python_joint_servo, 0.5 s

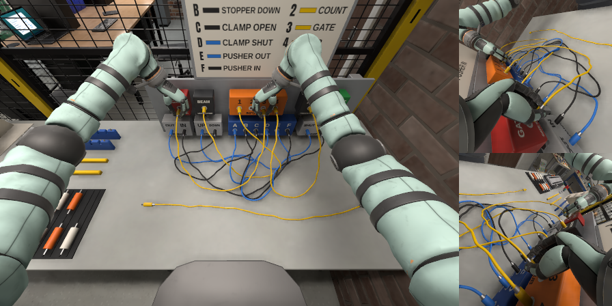R joints 72 21 -14 56 107 -127 -21, 605 -119 174, 7 -15 -99, -7 99 -15, 6, tips 13 29 104, 20 47 105, 5 49 105. L joints 74 38 -35 58 122 -113 -29, 605 179 174, 7 16 -98, 6 99 16, 6, tips 13 -30 105, 20 -48 105, 6 -50 106. Torso joints 253. Base. Head 0 45. Camera 136 0 552, 62 0 -79, 0 -100 0
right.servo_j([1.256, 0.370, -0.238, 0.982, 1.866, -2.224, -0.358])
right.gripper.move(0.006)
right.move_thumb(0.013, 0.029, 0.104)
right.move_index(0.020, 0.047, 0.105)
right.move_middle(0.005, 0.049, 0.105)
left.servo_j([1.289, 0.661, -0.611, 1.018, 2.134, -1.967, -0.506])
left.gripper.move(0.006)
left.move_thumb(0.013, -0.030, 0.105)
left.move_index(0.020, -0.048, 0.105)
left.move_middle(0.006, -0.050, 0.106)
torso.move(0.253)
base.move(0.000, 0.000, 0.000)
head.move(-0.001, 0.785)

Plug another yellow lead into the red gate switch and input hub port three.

right.servo_j([1.296, 0.354, -0.221, 0.884, 1.784, -2.156, -0.474])
right.gripper.move(0.000)
right.move_thumb(0.015, 0.046, 0.097)
right.move_index(0.019, 0.039, 0.102)
right.move_middle(0.005, 0.041, 0.101)
left.servo_j([1.324, 0.621, -0.599, 0.905, 2.088, -1.945, -0.596])
left.gripper.move(0.000)
left.move_thumb(0.015, -0.051, 0.097)
left.move_index(0.018, -0.039, 0.102)
left.move_middle(0.005, -0.039, 0.101)
